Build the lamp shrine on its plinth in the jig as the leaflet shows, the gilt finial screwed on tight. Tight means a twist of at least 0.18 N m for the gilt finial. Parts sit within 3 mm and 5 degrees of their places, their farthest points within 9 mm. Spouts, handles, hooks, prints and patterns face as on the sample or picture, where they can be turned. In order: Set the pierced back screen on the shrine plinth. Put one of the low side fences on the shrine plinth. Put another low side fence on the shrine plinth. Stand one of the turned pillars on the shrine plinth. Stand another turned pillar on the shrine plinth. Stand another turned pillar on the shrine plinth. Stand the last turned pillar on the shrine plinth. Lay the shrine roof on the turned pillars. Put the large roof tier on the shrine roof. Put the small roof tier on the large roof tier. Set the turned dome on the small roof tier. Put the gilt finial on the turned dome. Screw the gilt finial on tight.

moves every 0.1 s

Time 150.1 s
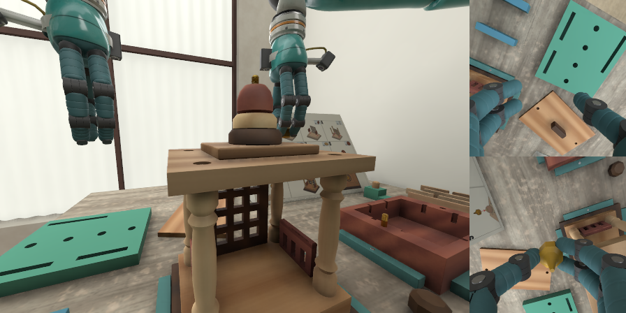C508 R522493330501600499512499401015t500485645i512517646m488517646e590448302 L451496311499600500432500573054t500536645i512465647m488465647e389449272

R483476470499482500500
R483477470499482500500e488485500
R484478471499482499500
R483479470499483500500e487483499
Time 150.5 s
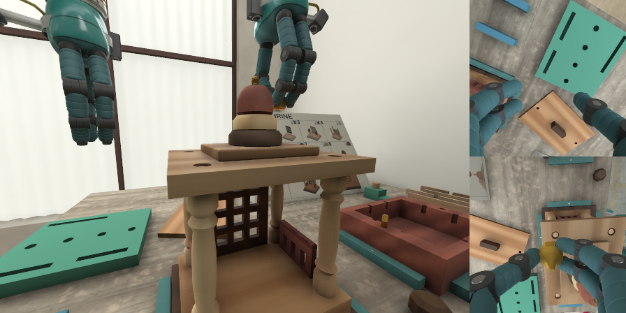C508 R515484318501600499535498406015t500485645i512517646m488517646e585442302 L451496311499600500432500573054t500536645i512465647m488465647e389449272

R483481470499483500500e488479497
R484481471499483500500e485482497
R484484473499484500500e485488499
R487491476498486500500e486494501
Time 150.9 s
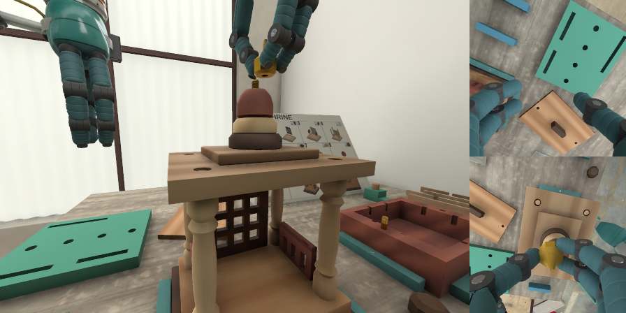C508 R507475304502600498561497421015t500485645i512517646m488517646e579436301 L451497311499600500432500573054t500536645i512465647m488465647e389449272

R491499484499490500500
R495505491500495500500
R498505497
R500502499499499501500
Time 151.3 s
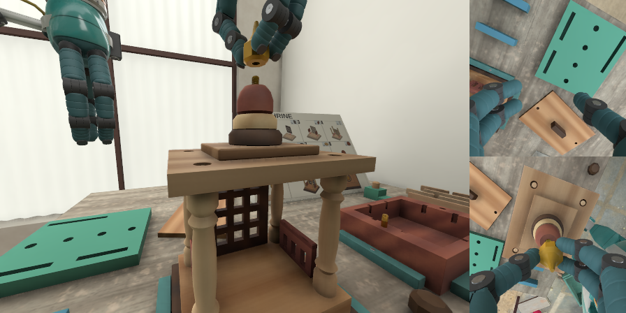C508 R504475299502600498568497427015t500485645i512517646m488517646e576435302 L451496311499600500432500573054t500536645i512465647m488465647e389449272

hold
R500500501500500500500
R500501501
R500505501
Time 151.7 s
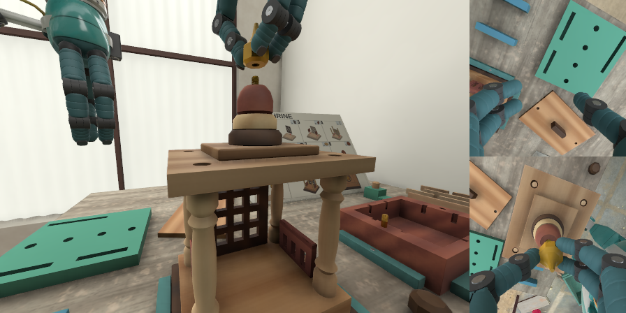C508 R504475299502600497569497427015t500485645i512517646m488517646e576435302 L451496311499600500432500573054t500536645i512465647m488465647e389449272

R500509501
R500510501
R500509500
R500506500
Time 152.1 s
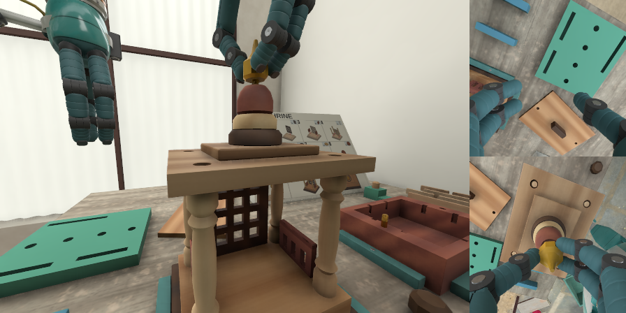C508 R504479299502600497569496427015t500485645i512517646m488517646e577437303 L451496311499600500432500573054t500536645i512465647m488465647e389449272

hold
hold
R500501501500512500500t500518492m500484494
R501501501500525500500t500517492i500485494m500485494e504494497
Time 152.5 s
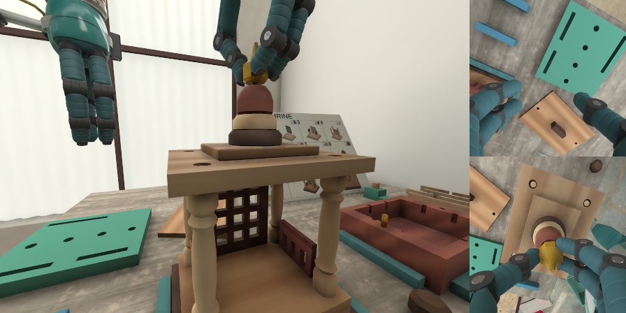C508 R504480299502600497563497423015t500485645i512517646m488517646e577437303 L451496311499600500432500573054t500536645i512465647m488465647e389449272

R501501501500538500500t500516493i500486495m500485495
R501501501500548500500t500515494i500487495m500486495e508489493
R501501500500552500500
R501501500500553500500t500514494m500487495e508488492
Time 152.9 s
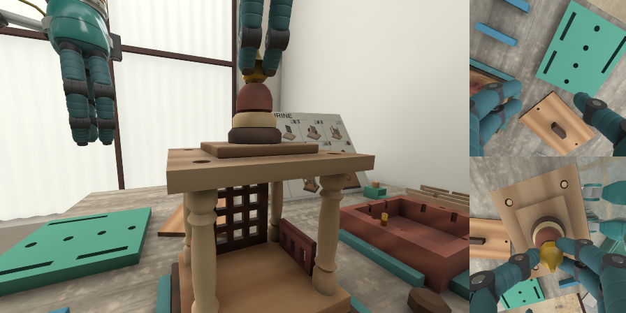C508 R505479300500600497502497400015t500485645i512517646m488517646e579432300 L451496311499600500432500573054t500536645i512465647m488465647e389449273

R501501500500553500500i500488495
R501501500500554501500
R501502499500553501500e505487491
R501501499499553500500
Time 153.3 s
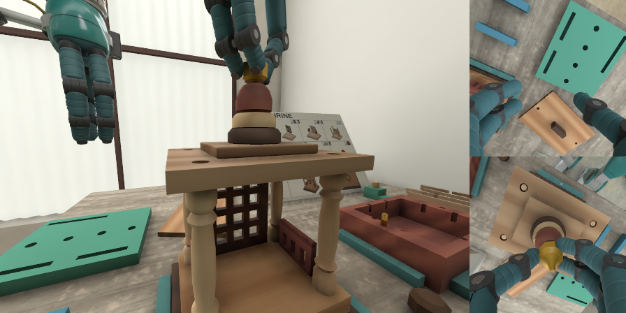C508 R505479299497600498430497429015t500485645i512517646m488517646e582427297 L451496311499600500432500573054t500536645i512465647m488465647e389449272

R500501499499553500500
R500502499500553500500e502486490
R500501499500553500500
R500501499500553500500
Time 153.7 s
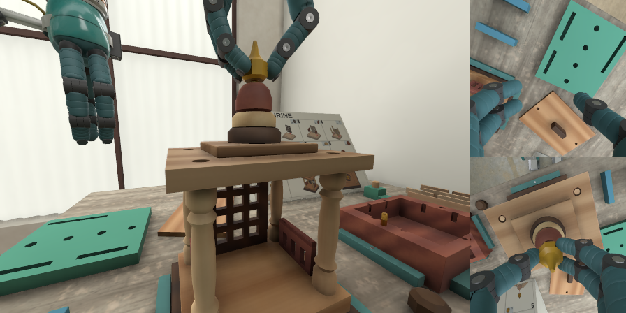C508 R506479299497600501400497502015t500485645i512517646m488517646e583421293 L451496311499600500432500573054t500536645i512465647m488465647e389449273

R499502499500553500500e498485490
R499502499500553501500
R499501499500553500500
R499501499500553500500t500516493i500487496m500487495e494485490
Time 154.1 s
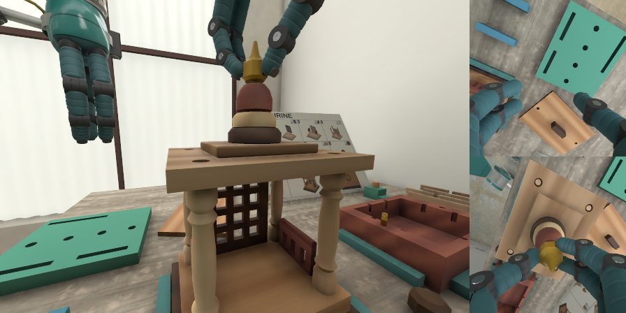C508 R506479298498600503432497573015t500485645i512517646m488517646e581415289 L451496311499600500432500573054t500536645i512465647m488465647e389449273

R499502500500553500500
R499502500500553500500e494494497
R498501500500553500500e495500502
R499502501500553500500
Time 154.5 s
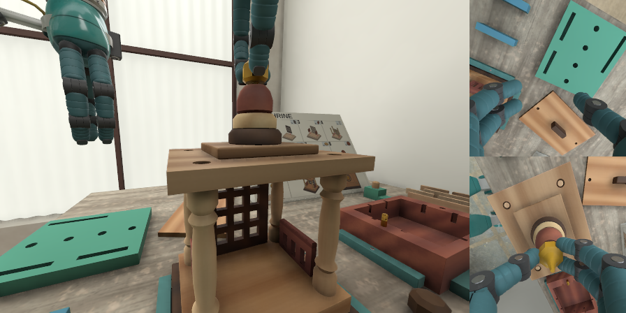C508 R505479298501600504505496600015t500485645i512517646m488517646e579412287 L451496311499600500432500573054t500536645i512465647m488465647e389449272

R499502501500553500500e495499501
R499501501500553500500
R499502501500553500500t500515494i500488496
R499502501500549500500
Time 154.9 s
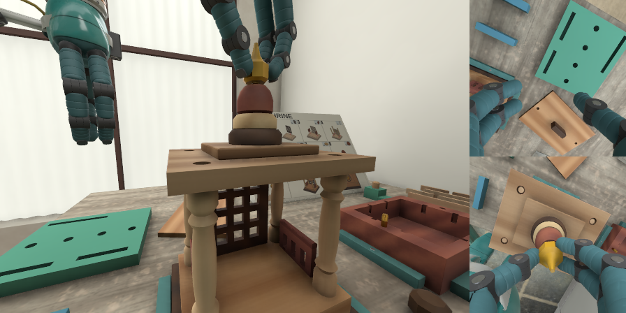C508 R505480298503600502576496565015t500485645i512517646m488517646e577410285 L451496311499600500432500573054t500536645i512465647m488465647e389449272

R499501501500530500500
R500501501500511500500
hold
hold
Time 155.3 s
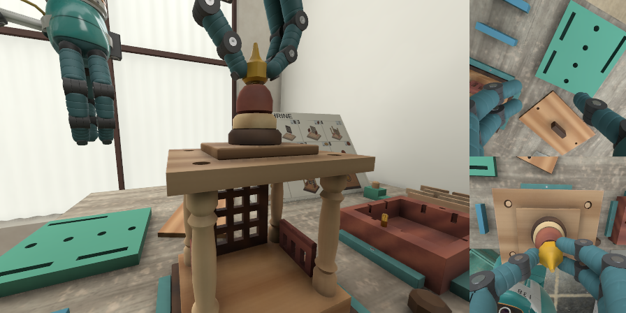C508 R504480299503600501591497542015t500485645i512517646m488517646e576408284 L451496311499600500432500573054t500536645i512465647m488465647e389449272

R500502500500498500500t500511496i500491497m500490497
Rt500504499i500497499m500497499
R500501500499496500500t500499500i500501500m500501500
R501501500499490500500t500498500i500502500m500502500
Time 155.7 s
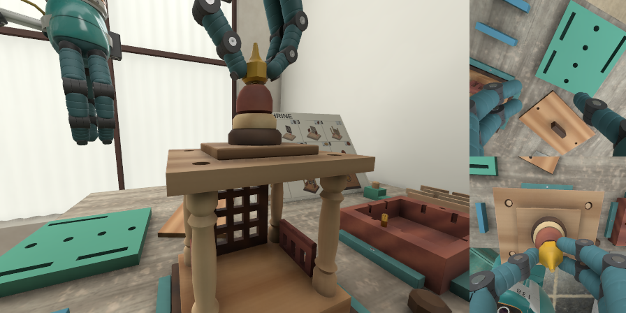C508 R504480298503600501590497543017t500484645i512517647m488518646e576409285 L451496311499600500432500573054t500536645i512465647m488465647e389449272

R501501500499474500500t500497500i500503500m500503500
R501501500499457500500t500496500i500504500m500504500
R501500500499450500500t500494500i500505500m500505500e504513510
R501500500499449500500t500495500i500503500
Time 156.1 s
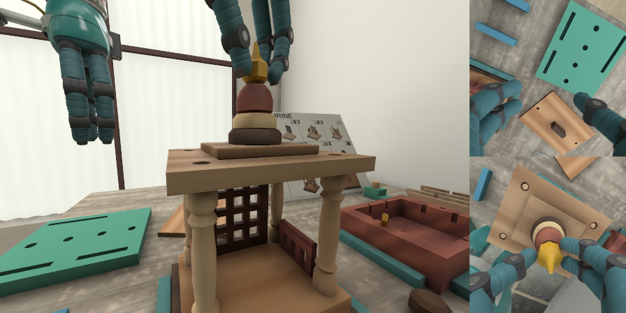C508 R505480298503600501553498585026t500479645i512522647m488522646e578413288 L451496311499600500432500573054t500536645i512465647m488465647e389449272

R500500500499449500500i500501500m500501500
R501499500499449500500e502511508
R501499500499449500500
R501500500499449500500
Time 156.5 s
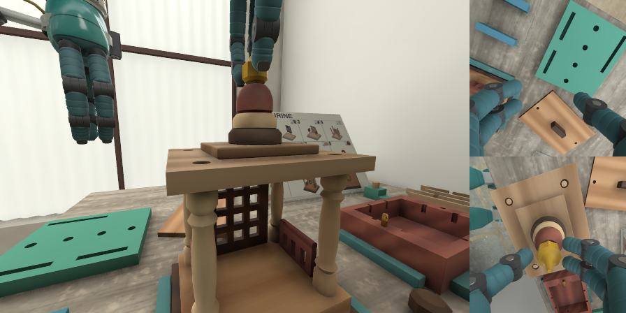C508 R505479298502600501478499598031t500476645i512523647m488523646e579419292 L451496311499600500432500573054t500536645i512465647m488465647e389449272

R501501501499449499500e501512508
R501500501499449499500
R500500500499449500500
R500500500499449500500e501513508
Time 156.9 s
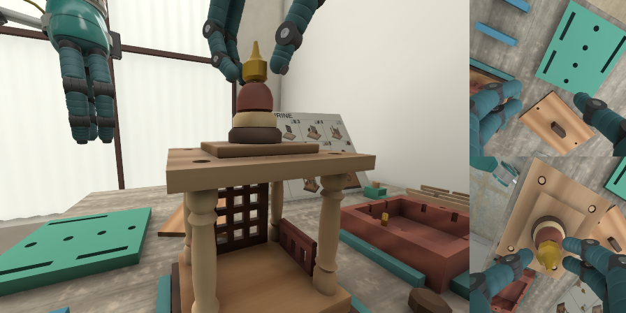C508 R505479298501600501416501555031t500476645i512523647m488523646e580425296 L451496311499600500432500573054t500536645i512465647m488465647e389449272

R501500501499449500500
R500500502499449500500e499510506
R500500501499449500500
R500499501500449500500
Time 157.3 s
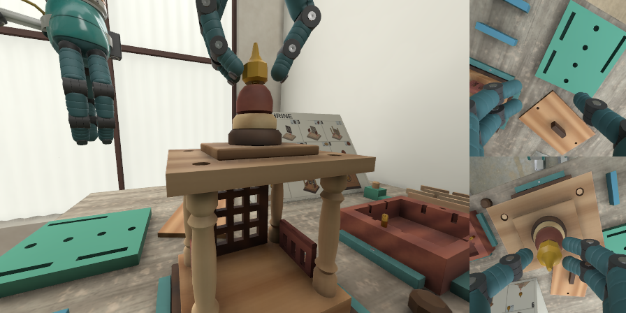C508 R505480299501600500402501480031t500476645i512523647m488523646e580430299 L451496311499600500432500573054t500536645i512465647m488465647e389449272

R500500501500449500500
R499500501499449500500e496511506
R499500501499449499500
R499500500500450499500
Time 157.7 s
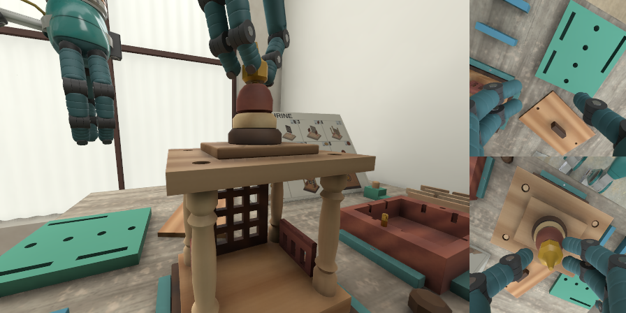C508 R505479299501600500444500417031t500476645i512523647m488523646e578435302 L451496311499600500432500573054t500536645i512465647m488465647e389449272

R499500500500449500500e497510505
R500500500500449500500e500503501
R500500500499449500500e500500500
R499500500499449500500
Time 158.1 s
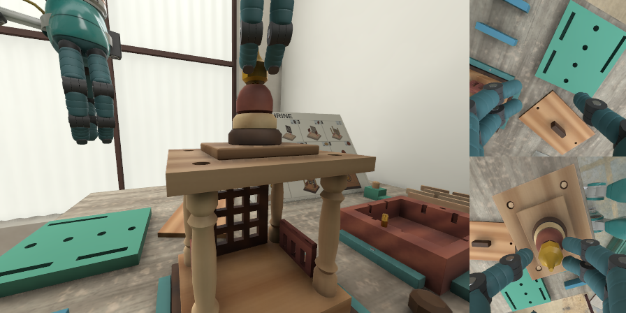C508 R505479299501600500517500402031t500476645i512523647m488523646e578438303 L451496311499600500432500573054t500536645i512465647m488465647e389449272

R499501500500449500500e499501501
R499500500500449500500e501498499
R500499499500449500500
R500499499500453500500
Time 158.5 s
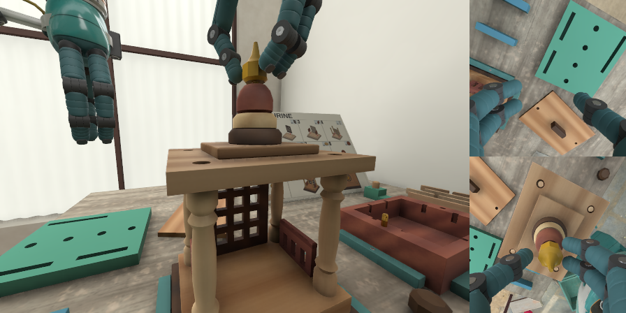C508 R505479299500600500581500442031t500476645i512523647m488523646e577439304 L451496311499600500432500573054t500536645i512465647m488465647e389449272

R500501500500471500500
R500500500500490500500
hold
R500500500500500500500
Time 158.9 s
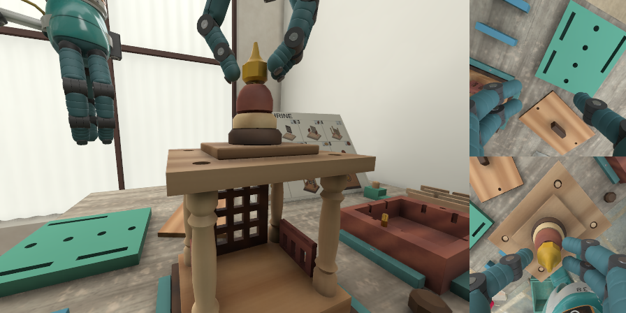C508 R505479299500600500594500465031t500476645i512523647m488523646e576442305 L451496311499600500432500573054t500536645i512465647m488465647e389449272

hold
Rt500504500i500496500m500496500
Ri500495500m500495500
Rt500505500i500495500m500495500
Rt500505500i500495500m500495500
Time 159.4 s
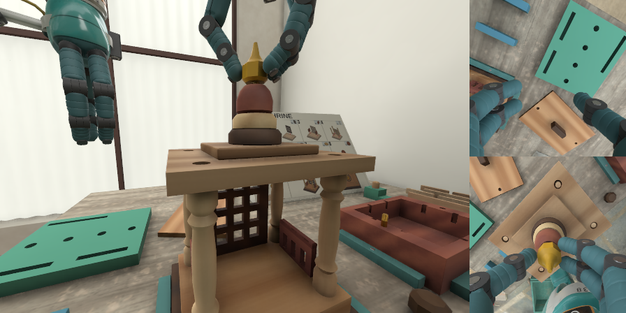C508 R505479299500600500594500465022t500480645i512518647m488519647e576442305 L451496311499600500432500573054t500536645i512465647m488465647e389449272

R500500500500501500500t500504500i500495500m500499500
Rt500501500i500499500m500499500
R500500500500502500500t500509496i500494497m500492497
R500500500500508500500t500516493i500489495m500486495e502495498
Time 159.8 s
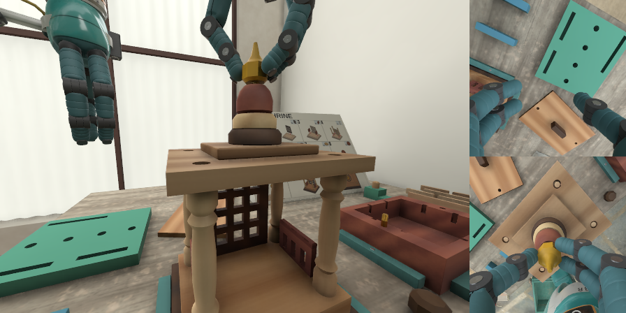C508 R505479299500600500592500462017t500483645i512515646m488518646e576442305 L451496311499600500432500573054t500536645i512465647m488465647e389449272

R500501500500517500500t500516493i500489496m500486495
R500500500500533500500i500489496m500486495
R501500500500546500500t500515494e504488495
R501501499500552501500
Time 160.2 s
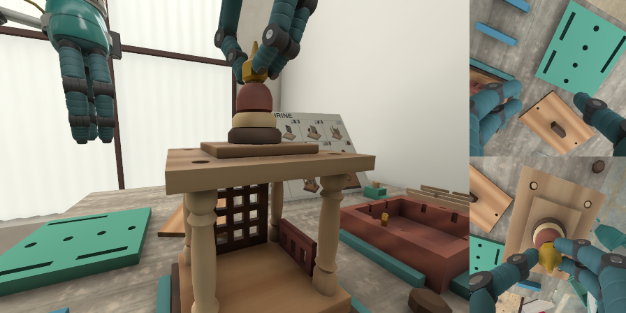C508 R505479299501600500559500419016t500483645i512514646m488517646e578438303 L451496311499600500432500573054t500536645i512465647m488465647e389449272

R500501499500553501500
R500501500500554500500e503488494
R500502500500554500500t500517493i500488496m500485495
R500502499500554500500t500519491i500487495m500483494e504487493
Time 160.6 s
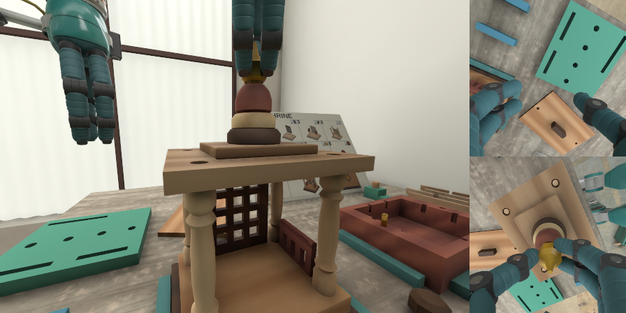C508 R505479299500600500492500400015t500483645i512514646m488517646e579433301 L451496311499600500432500573054t500536645i512465647m488465647e389449272

R500502499500553500500t500521490i500485494m500482493
R500502499500553500500
R500502499500554500500t500519491i500488495m500484494e503487492
R500502500500554500500t500521490i500486494m500483493
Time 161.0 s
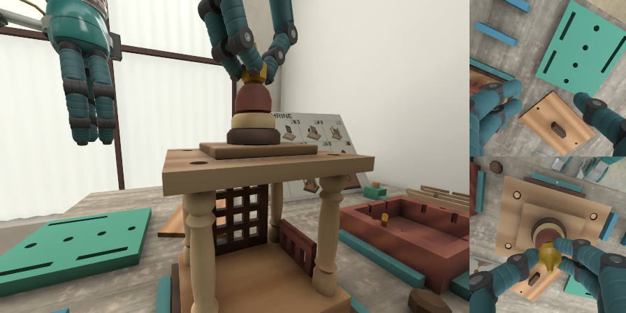C508 R505479298500600500416500446015t500484644i512514645m488517646e580427297 L451496311499600500432500573054t500536645i512465647m488465647e389449272

R499502499500554500500
R499502499500553500500i500486495e501487492
R499502500500553501500
R499502500500554500500e499486491
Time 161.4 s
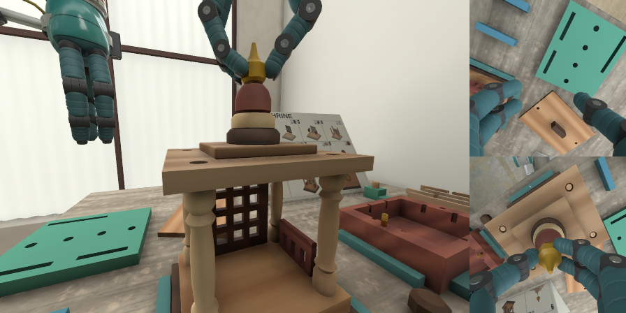C508 R505480298499600500403499523015t500484644i512514645m488517646e581422294 L451496311499600500432500573054t500536645i512465647m488465647e389449272

R499502500499554500500
R499502500500553500500
R499502500500553500500e497486490
R499502500500554500500
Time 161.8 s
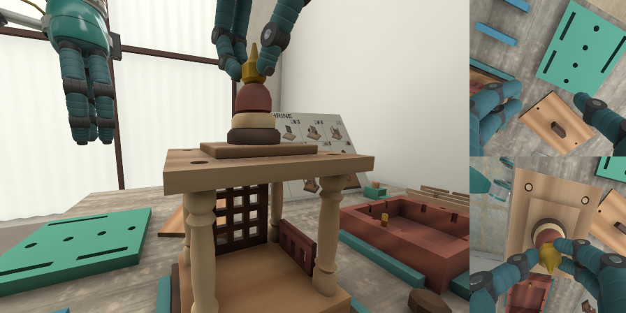C508 R505480298500600500450499587015t500484644i512514646m488517646e580416290 L451496311499600500432500573054t500536645i512465647m488465647e389449272

R499502500500554500500
R499502500499553500500
R500502500499553500500e497495496
R500502501500553500500e498499499
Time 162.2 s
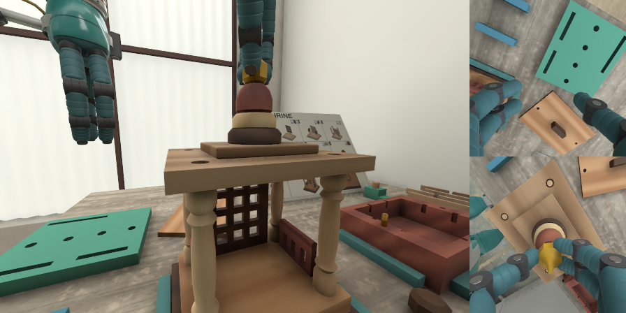C508 R504480298500600500529500596015t500484644i512514646m488517646e579412287 L451496311499600500432500573054t500536645i512465647m488465647e389449272

R500502500500554500500e498499500
R500502500500554500500e499501502
R500502500499549500500
R500502500499531500500
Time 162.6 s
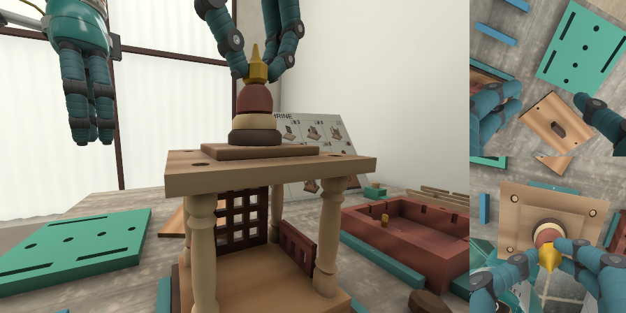C508 R504480299500600500586500551015t500484644i512514646m488517646e578412286 L451496311499600500432500573054t500536645i512465647m488465647e389449272

hold
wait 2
R500500499t500511496i500493498m500491497
R500499499500498499500t500501500i500499500m500499500
R500499499500496500500t500499500i500501500m500501500
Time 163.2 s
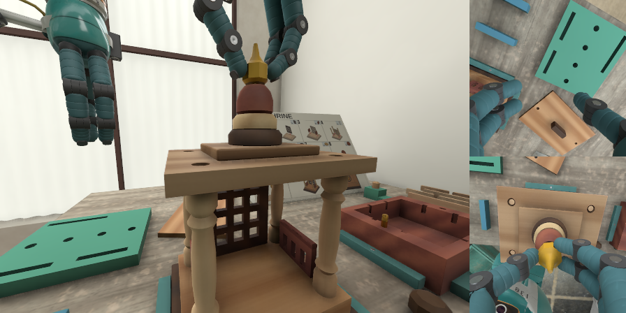C508 R504480298500600500588499548016t500483645i512515646m488518646e578411286 L451496311499600500432500573054t500536645i512465647m488465647e389449272

R500500499500491500500t500498500i500502500m500502500
R500500500500474500500t500497500i500503500m500503500
R500500500500457500500t500497500i500503500m500504500
R501500500500450500500i500503499e503512509
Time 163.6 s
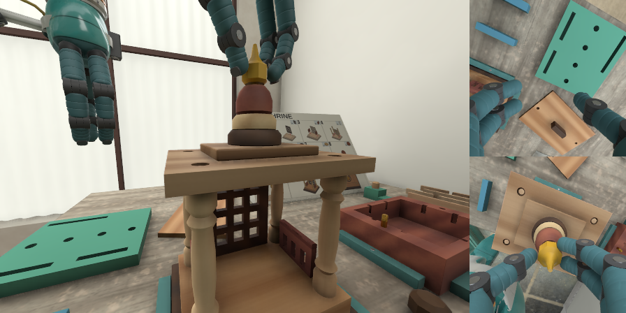C508 R504480298500600500571500570022t500480645i512518646m488520647e579414289 L451496311499600500432500573054t500536645i512465647m488465647e389449272

R501500499500448499500i500503500
R501500500501448500500t500498500i500503500
R501501500500448500500t500498500e503512508
R501500500500449499500t500498500i500502500
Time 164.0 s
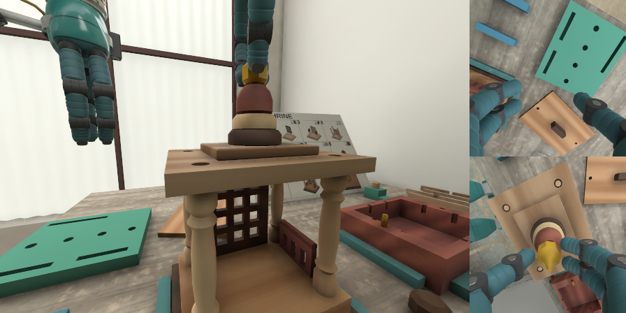C508 R505480298500600501500499600027t500478645i512521646m488523647e580419292 L451496311499600500432500573054t500536645i512465647m488465647e389449272

R501500500500449499500
R501500501500448500500e502512507
R501501501500448500500
R500500500500448500500
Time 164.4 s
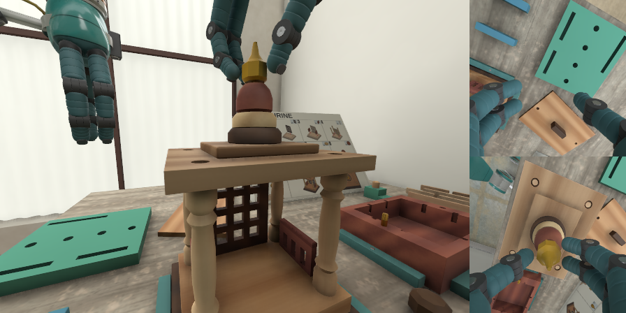C508 R505479298500600501423499564029t500476645i512523646m488523647e581425296 L451496311499600500432500573054t500536645i512465647m488465647e389449272

R500500501500448500500e500512507
R500500501500449499500
R500500501500449499500
R500500501500448500500e500513507
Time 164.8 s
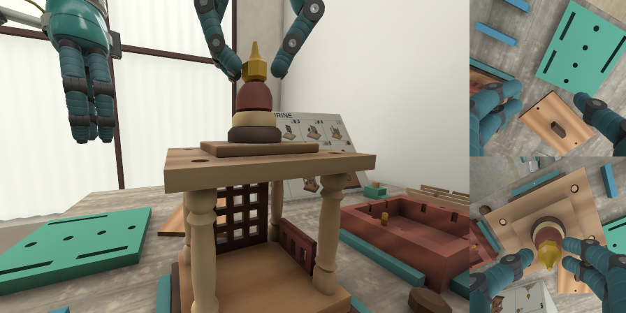C508 R505479299500600500400500491029t500476645i512523646m488523647e580430299 L451496311499600500432500573054t500536645i512465647m488465647e389449272

R500501501500448500500
R500501500500448500500e496511506
R499501501500448499500
R499499501501449500500
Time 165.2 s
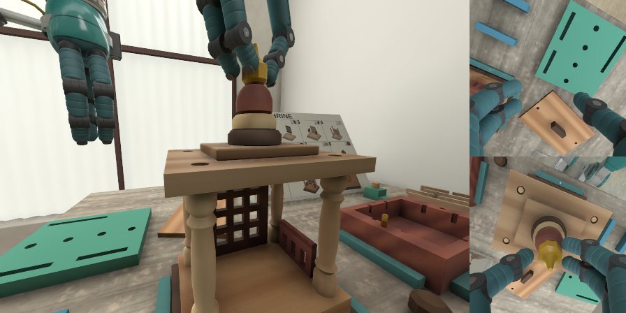C508 R505480299499600500437500423029t500476645i512523646m488523647e579436302 L451496311499600500432500573054t500536645i512465647m488465647e389449272

R500500501500449500500e498511505
R500500500500448499500e497508504
R499500500500448500500e497501501
R498500500500448500500e497501501
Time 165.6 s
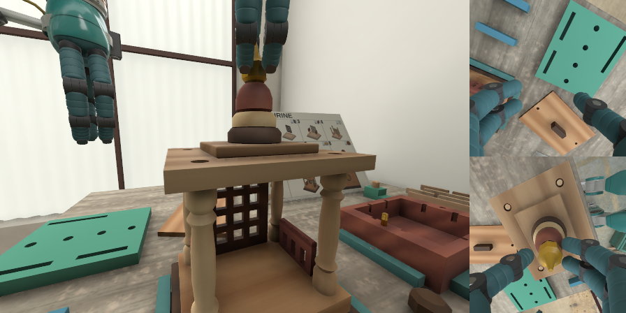C508 R505479299499600499510499400029t500476645i512523646m488523647e578439304 L451496311499600500432500573054t500536645i512465647m488465647e389449272

R499500499500449500500e500497499
R500501499500449499500e499499500
R500499500501448500500e499497499
R499501500500448500500e499502501
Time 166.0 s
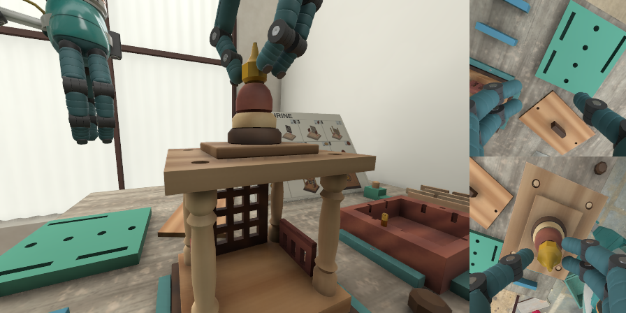C508 R504479299500600499577500436029t500476645i512523646m488523647e577439304 L451496311499600500432500573054t500536645i512465647m488465647e389449272

R499499499500452500500
R500501499500470500500e497504502
R500501500500489500500
hold
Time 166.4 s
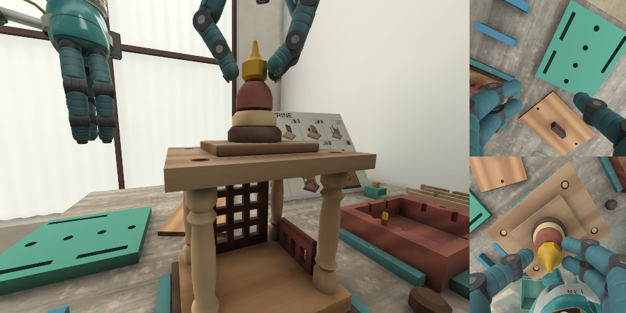C508 R504479299500600500598500478029t500476645i512523646m488523647e577439304 L451496311499600500432500573054t500536645i512465647m488465647e389449273

hold
Rt500503500i500497500m500496500
R500500500t500504500i500491500m500495500
R500500500500501500500i500496500m500495500
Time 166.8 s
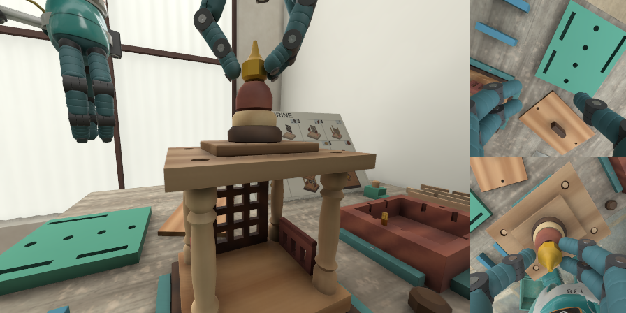C508 R504479299500600500597500478022t500479645i512518646m488519647e577439304 L451496311499600500432500573054t500536645i512465647m488465647e389449272

Rt500504500i500496500m500495500
Rt500504500i500501500m500495500
R500500500500502500500t500504501m500500499
R500500500500508500500t500504498i500496499m500495498
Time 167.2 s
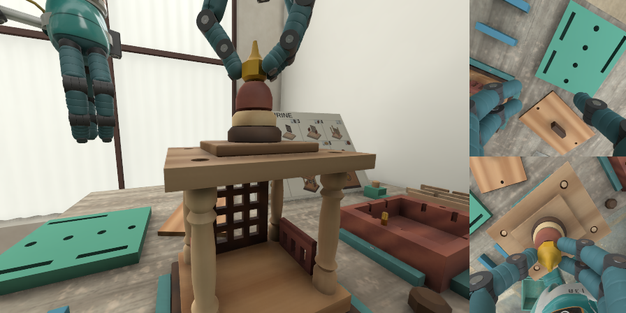C508 R504479299500600500597500474019t500482646i512518646m488518647e577439304 L451496311499600500432500573054t500536645i512465647m488465647e389449273

R500501500500517500500t500514494i500488496m500487495
R500501500500532500500t500522488i500481492m500479492
R500501500500544500500t500517492i500486495m500484494e504490496
R501501500500550500500t500514494i500489496m500488496
